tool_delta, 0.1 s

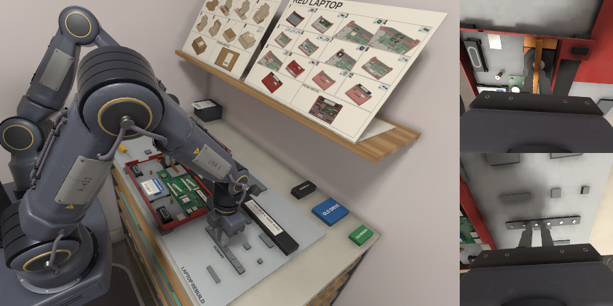R 35 579 447, 0 100 0, 58 0 -81, 17. L -171 578 778, 0 100 0, 81 0 58, 11. Base. Camera 620, 5 55 83, 100 -10 0

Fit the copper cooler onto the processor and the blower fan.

R500500500500500500500 L501500500499499499515 B500500500
